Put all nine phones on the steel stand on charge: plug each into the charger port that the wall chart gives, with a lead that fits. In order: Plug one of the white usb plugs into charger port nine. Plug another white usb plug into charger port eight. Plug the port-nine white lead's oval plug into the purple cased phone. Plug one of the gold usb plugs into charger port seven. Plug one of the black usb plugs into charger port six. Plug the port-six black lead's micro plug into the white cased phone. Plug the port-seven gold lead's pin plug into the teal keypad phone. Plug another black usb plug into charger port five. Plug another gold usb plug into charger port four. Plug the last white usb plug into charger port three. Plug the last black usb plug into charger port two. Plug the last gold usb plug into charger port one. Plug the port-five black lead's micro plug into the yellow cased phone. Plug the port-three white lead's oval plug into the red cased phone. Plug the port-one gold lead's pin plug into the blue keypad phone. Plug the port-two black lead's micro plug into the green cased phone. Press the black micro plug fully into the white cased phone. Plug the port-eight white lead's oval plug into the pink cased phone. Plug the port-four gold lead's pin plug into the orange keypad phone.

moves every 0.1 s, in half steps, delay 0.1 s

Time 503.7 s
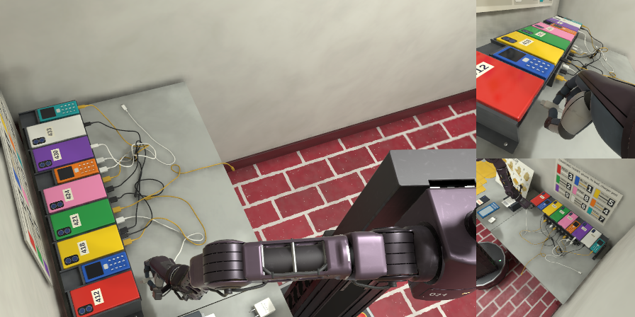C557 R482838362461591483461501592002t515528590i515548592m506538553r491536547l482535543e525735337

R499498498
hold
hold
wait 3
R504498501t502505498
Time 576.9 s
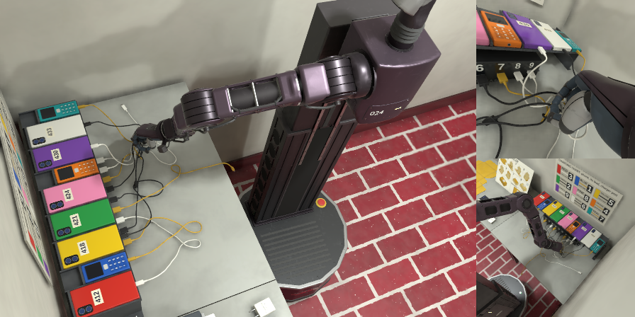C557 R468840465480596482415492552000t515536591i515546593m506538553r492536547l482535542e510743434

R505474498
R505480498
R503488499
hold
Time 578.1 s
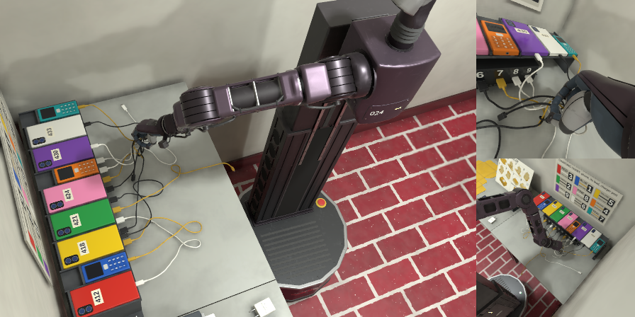C557 R468835465480596483415492552000t515536591i515546593m506538553r492536547l482535542e509738432

hold
hold
hold
hold
hold
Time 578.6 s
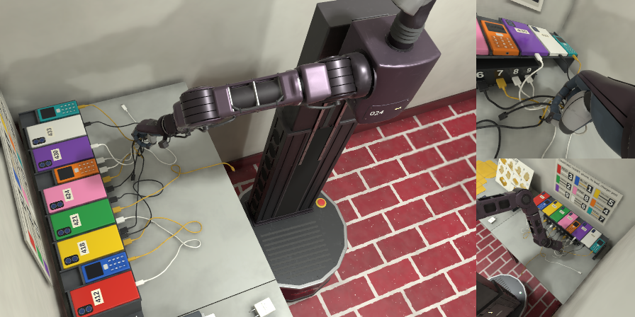C557 R468835465480596483415492552000t515536591i515546593m506538553r492536547l482535542e509738432

R507492495
R511486492499498502500
R517482486499496502500
R522482485500494500500
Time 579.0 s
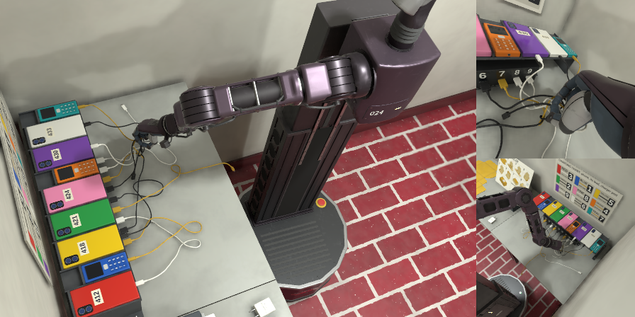C557 R469834464480596482415492552000t515536591i515546593m506538553r492536547l482535542e509737431

R527484483500494500500
R528488481500494500500
R530494482500496500500
R530496482500496500500
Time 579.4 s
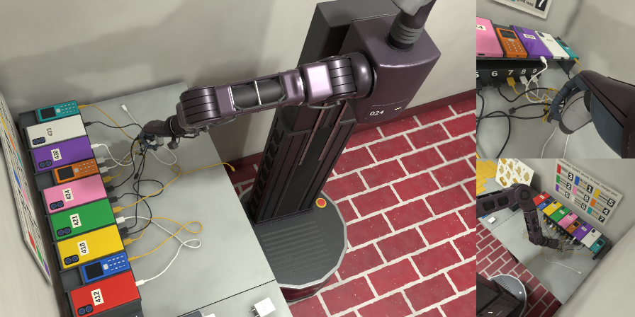C557 R474831461480596481413492548000t515536591i515546593m506538553r492536547l482535542e509734429

R530498482
R530500482500498500500
R528500486500498500500
R523500487
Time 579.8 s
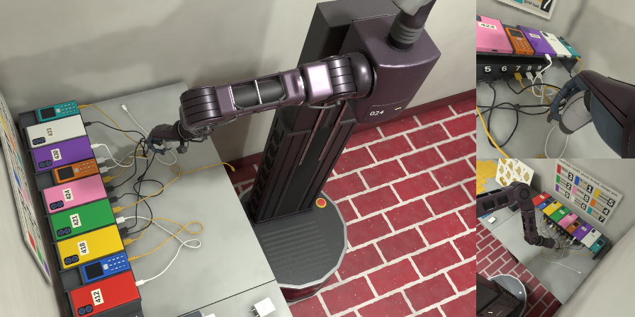C557 R480831458481596481412491547000t515536591i515546593m506538553r492536547l482535542e509733428

R518502492
R513502493
hold
hold
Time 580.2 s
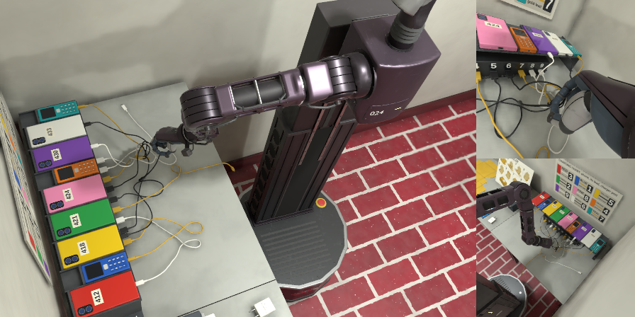C557 R483832456481596481412491546000t515536591i515546593m506538553r492536547l482535542e509733428

R503498499
hold
hold
hold
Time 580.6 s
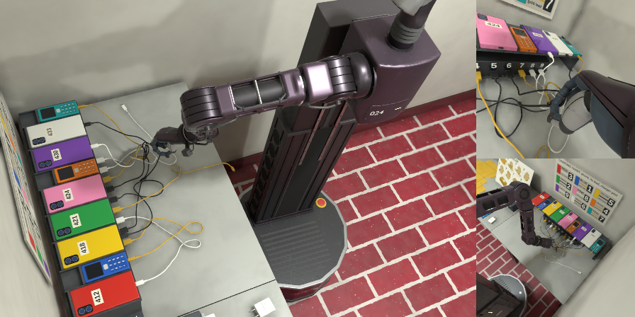C557 R483832456481596481412492546000t515536591i515546593m506538553r492536547l482535542e509733428

R497496496500494500500
R494492494498484499500
R491490491497476496500
R491488488496472495500
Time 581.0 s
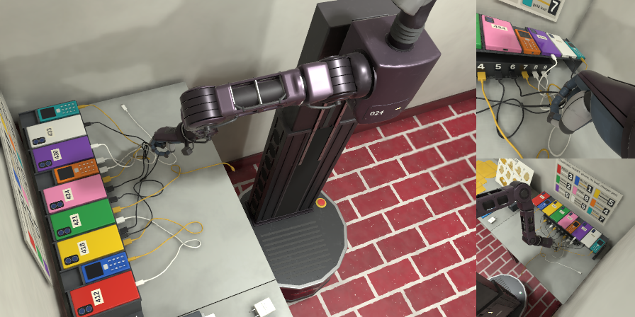C557 R482831456483596479409492540000t515536591i515546593m506538553r492536547l482535542e509733428

R490488485496472495500
R491490484496470495500
R492492482496470495500
R492492482496470495500
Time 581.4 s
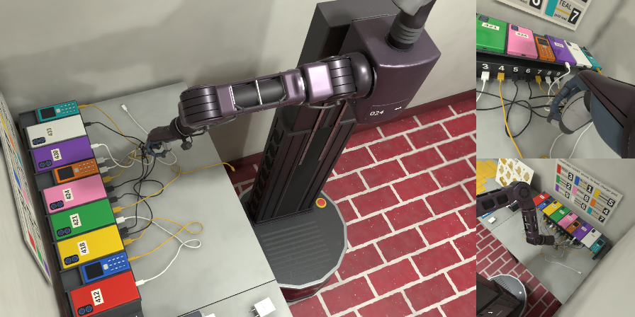C557 R480829452492596473402497520000t515536591i515546593m506538553r492536547l482535542e509732428

R493492483496470495500
R496494482496470495500
R498496478496470495500
R500496479496470495500
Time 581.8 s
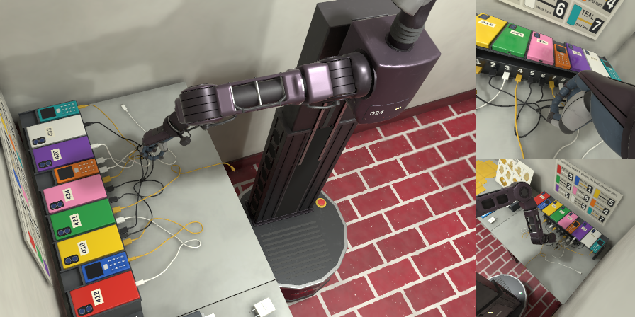C557 R478828449501595470400501499000t515536591i515546593m506538553r492536547l482535542e509732429

R502498480496474495500
R501498482496478495500
R501498485497482496500
R502498488498486499500
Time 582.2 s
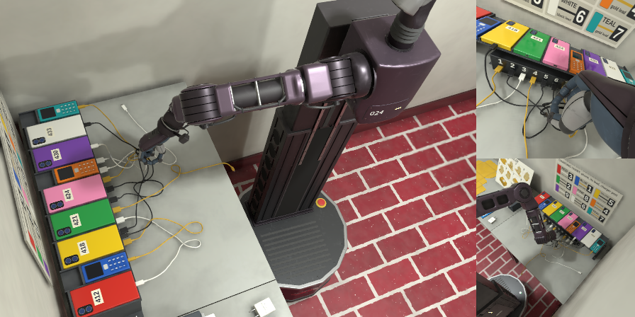C557 R478828445510594468402504481000t515536591i515546593m506538553r492536547l482535542e509733430

R503498490498490499500
R504500493498492499500
hold
hold
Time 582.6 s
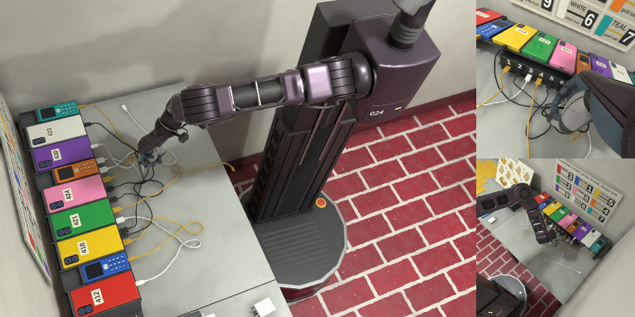C557 R478828443513594468404505474000t515536591i515546593m506538553r492536547l482535542e509733430

hold
hold
R504498497
hold
hold
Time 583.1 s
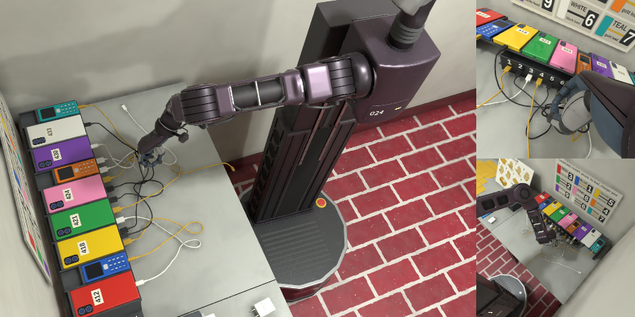C557 R478828443513594468404505474000t515536591i515546593m506538553r492536547l482535542e509733430

R504496500500504500500
R505492503497508501500
R506488506496514503500
R508486507494516503500
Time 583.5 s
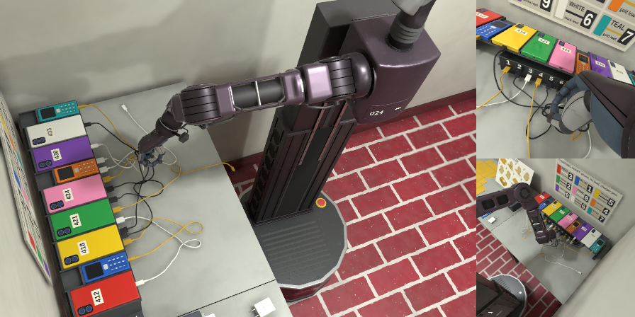C557 R478827444512594467403504476000t515536591i515546593m506538553r492536547l482535542e509733430

R508486507494516503500
R507488508494516503500
R505488507495516502500
R506490506495514502500
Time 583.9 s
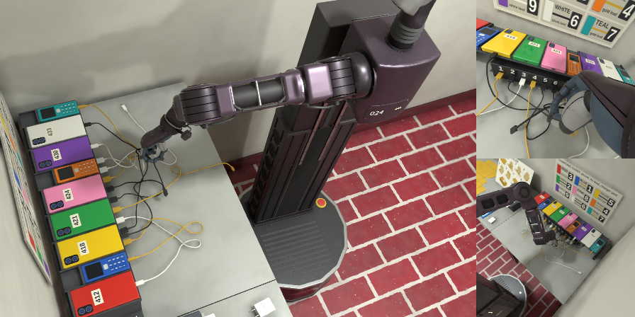C557 R479825445506592462401501487000t515535591i515546593m506538553r492536547l482535542e509732429

R507492504496510503500
R505494503497508501500
R504496500498506499500
R504496500
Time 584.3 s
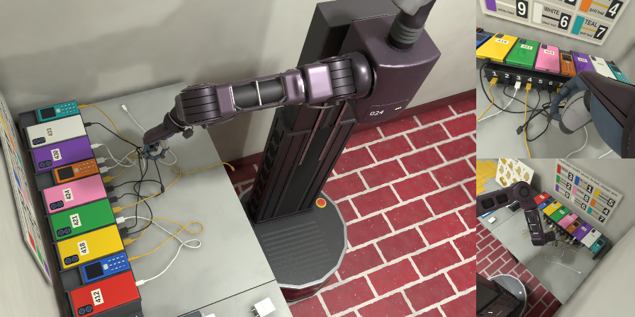C557 R480823446502591459400500496000t515535591i515546593m506538553r492536547l482535542e509732429

R503496499499502502500
R503498499
hold
hold
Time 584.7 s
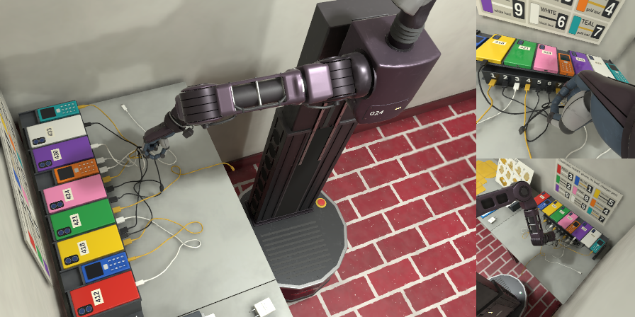C557 R480823447501591458400500498000t515535591i515546593m506538553r492536547l482535542e509732429

hold
R503500495
R503500490
R506500485
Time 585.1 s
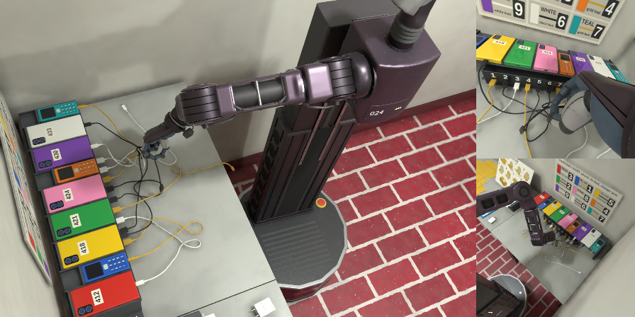C557 R480823446501591458400500498000t515535591i515546593m506538553r492536547l482535542e509732429

R507502483
R506504481500502500500
R506506481
R507508483
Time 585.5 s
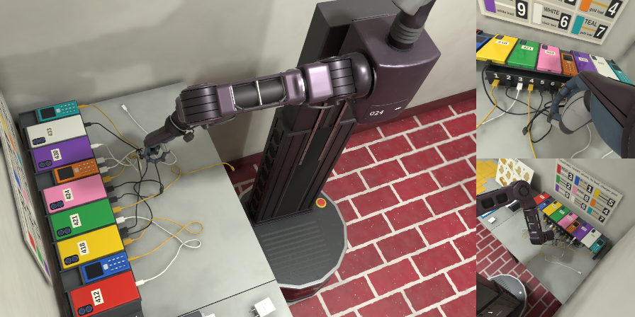C557 R480824443501591458400500498000t515535591i515546593m506538553r492536547l482535542e509731428

R508510486500502500500
R507512488
R504514489
R505514491
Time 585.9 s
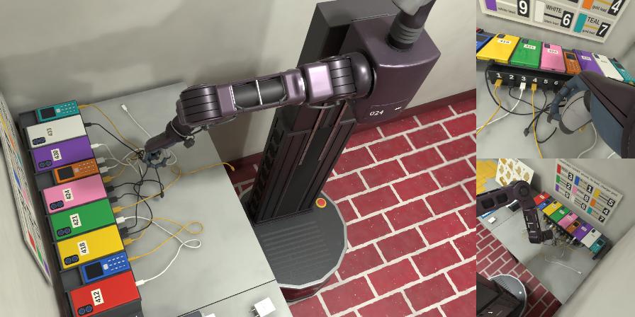C557 R481826441500591458400500499000t515536591i515546593m506538553r492536547l482535542e509731428

R504514493500502500500
R505514496
R504512497
R503510499
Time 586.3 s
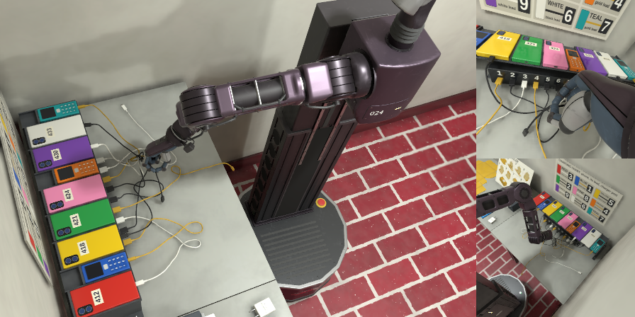C557 R481829439500591458400500500000t515536591i515546593m506538553r492536547l482535542e509733429

R503506499
hold
R504500497
R504500497500502500500
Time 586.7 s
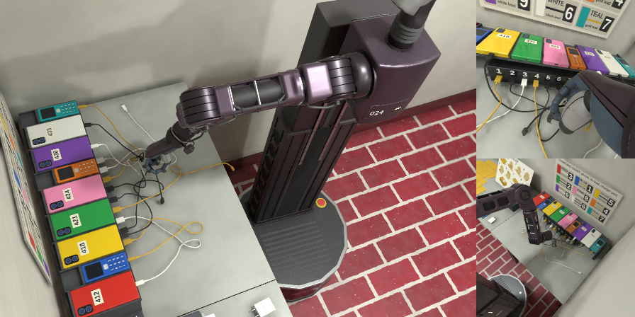C557 R481831439500591458400500500000t515535591i515546593m506538553r492536547l482535542e509734429

hold
hold
hold
R505490496
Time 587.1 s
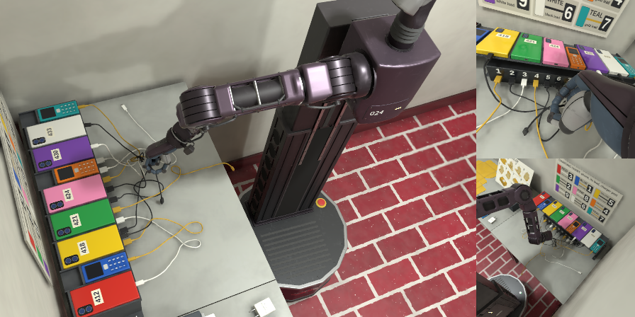C557 R481831439500590457400500501000t515535591i515546593m506538553r492536547l482535542e509734429

R505484491
R506484485
R507490479
R508498477
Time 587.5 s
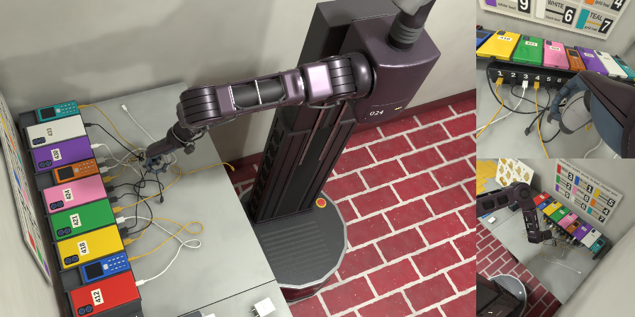C557 R481829438500591458400500501000t515536591i515546593m506538553r492536547l482535542e509732428

R506504476
R506510485
R504514493
R502514501
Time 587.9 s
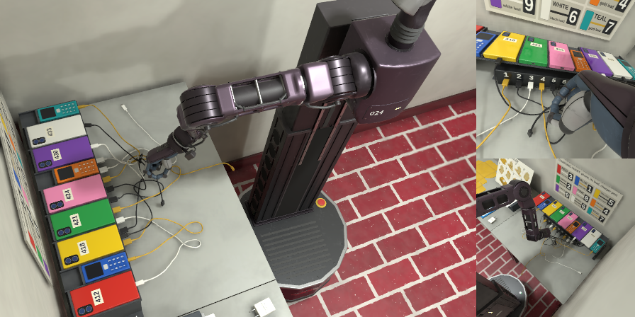C557 R482830434500591457400500501000t515536591i515546593m506538553r492536547l482535542e509732427

R501510503
R495510509502498496500
R490510518503496495500
R487514525504496493500
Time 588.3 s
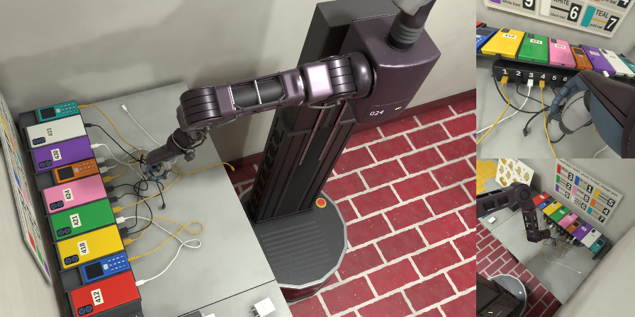C557 R482832435501591458400501501000t515536591i516546593m506538553r492536547l482535542e509734428

R485518528504496493500
R483522527503496495500
R483526527503498495500
R486530526503498495500
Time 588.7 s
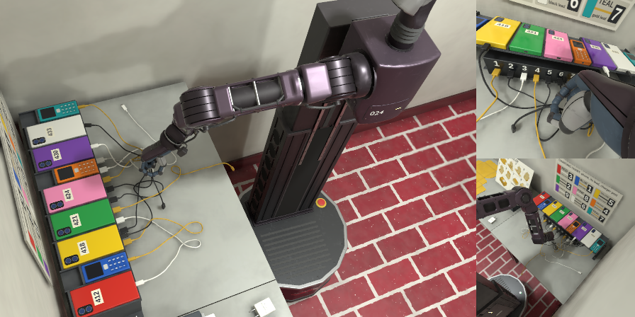C557 R478836440507591460400506497000t515535591i516545593m506538553r492536547l482535542e509738432

R486532526503498495500
R487536525503496495500
R488536523503496495500
R489536519503498495500
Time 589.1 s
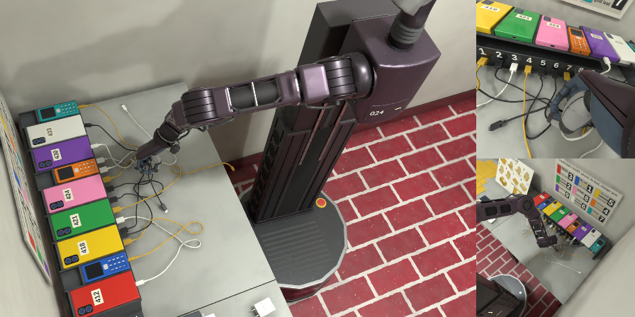C557 R475843446512591461401511496000t515535591i516545593m506538553r492536547l482535542e510745437

R490536518503498495500
R492532514503498495500
R494526511503498495500
hold
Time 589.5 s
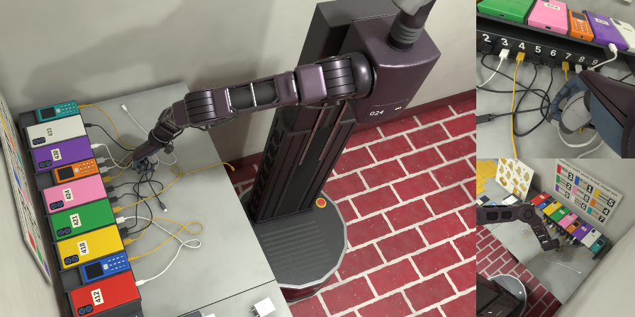C557 R472851450517591463401515494000t515535591i516545593m506538553r492536547l482535542e512752443

R502504501
hold
hold
hold
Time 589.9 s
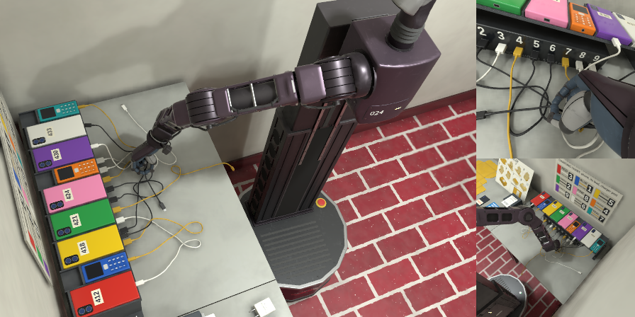C557 R472853451518591464402517493000t515535591i516545593m506538553r492536547l482535542e512754444

Rt500505496i501494496m500500501r500500501l500500501
Rt500498498i500501498m500499504l501498502
Rt500490499i499509499m500498507r500499504l501499504
Rt500487501i499511500m500499505r500498505l500499504
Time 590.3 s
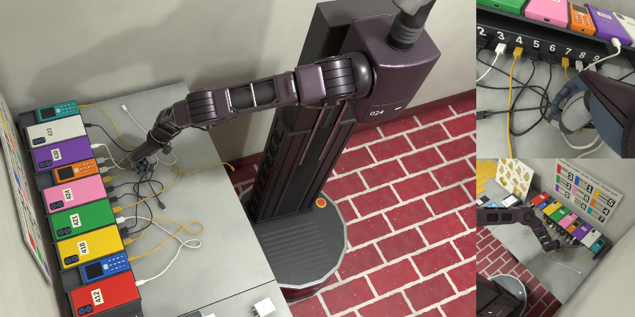C557 R472853451518592464402517494000t515535591i516545592m506537554r492536548l482534543e512754444

Ri499510500l500499504
Rt500494500m499501504l500500502
Rr500500502l500500501
Rm500500503l500500501
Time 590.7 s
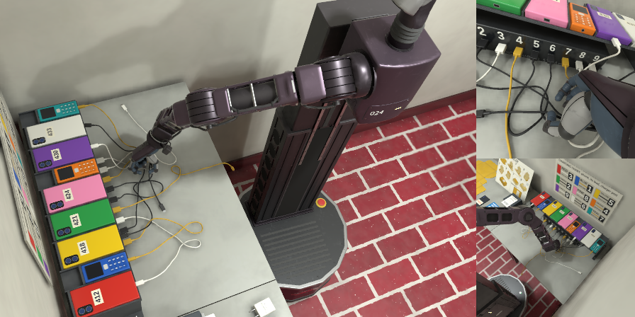C557 R472853451518592464402517494011t514523591i515556591m505536560r492534552l482533548e512754444

Rr500500502
Rl500500501
R502494496500498500500l501500501
R502490496499494502500r500500501
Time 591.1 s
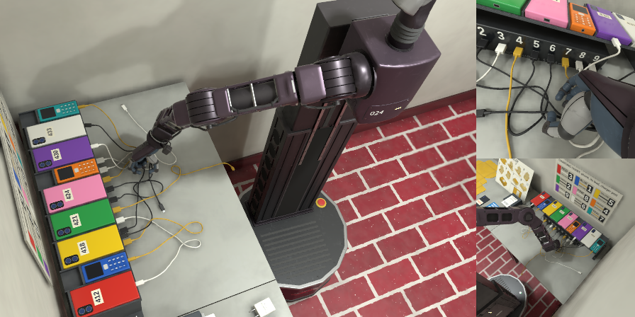C557 R472853451518592464402517494012t515522590i515557591m505536563r492534554l482533549e512754444

R506482494498490504500
R510476490494488506500l500500501
R514472483493484508500
R521468470494478511500
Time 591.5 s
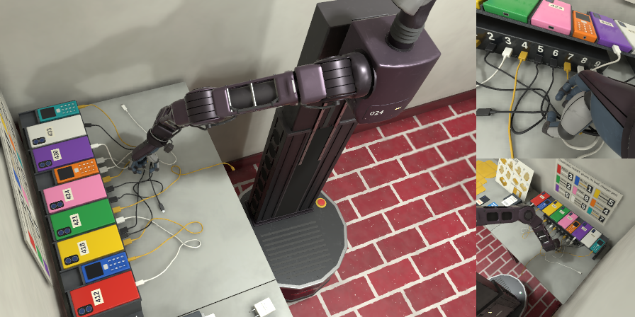C557 R473850450518591463402514487012t515522590i515557591m505536563r492534555l482533550e511752443

R527470463493474512500
R531478456492472511500
R530486457492474510500
R526494462493480508500
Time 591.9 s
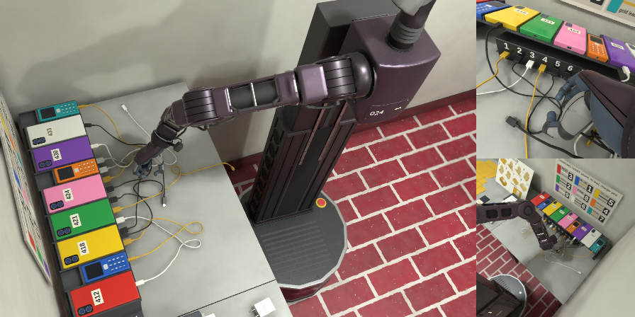C557 R477844443517591462405505470012t515522590i515557591m505536563r492534555l482533550e510748440

R520500468494488506500
R516502475498494504500
R510502485
R507500492
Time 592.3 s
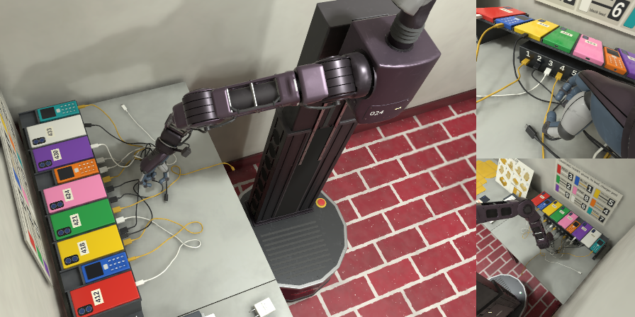C557 R481844436517591461408500461012t515522590i515557591m505536563r492534555l482533550e510747438

R504500497
hold
hold
hold
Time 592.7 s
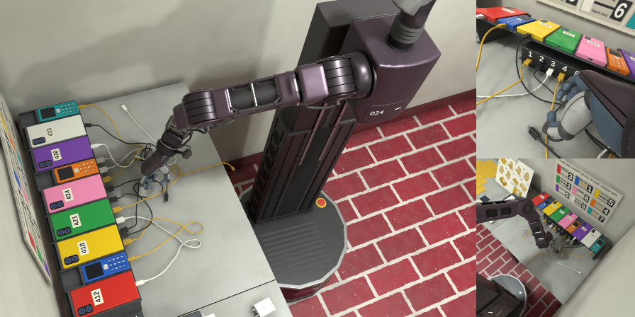C557 R482844435517591461408500461012t515522590i515557591m505536563r492534555l482533550e510747438

hold
hold
hold
hold
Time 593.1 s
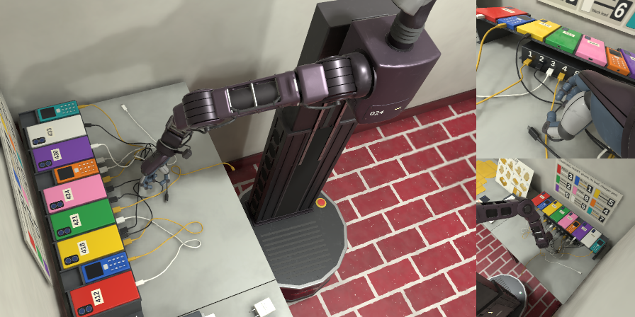C557 R482844435517591461408500461012t515522590i515557591m505536563r492534555l482533550e510747438

hold
hold
hold
hold
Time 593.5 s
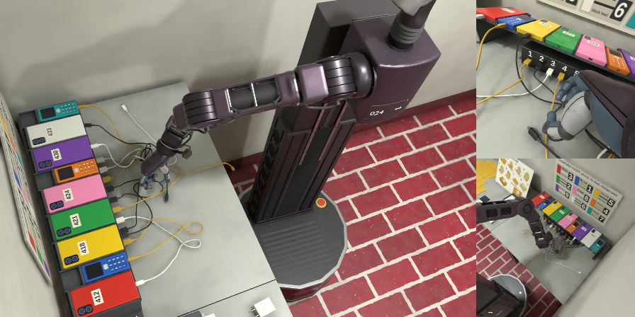C557 R482844435517591461408500461012t515522590i515557591m505536563r492534555l482533550e510747438

hold
hold
hold
hold
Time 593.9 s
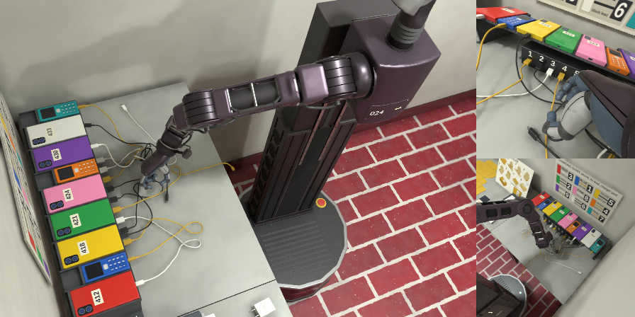C557 R482844435517591461408500461012t515522590i515557591m505536563r492534555l482533550e510747438

hold
hold
hold
hold
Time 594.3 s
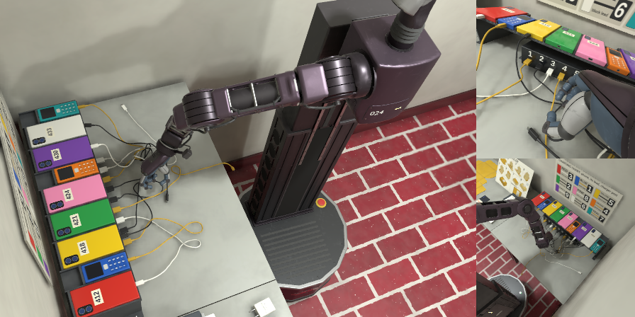C557 R482844435517591461408500461012t515522590i515557591m505536563r492534555l482533550e510747438

hold
hold
hold
hold
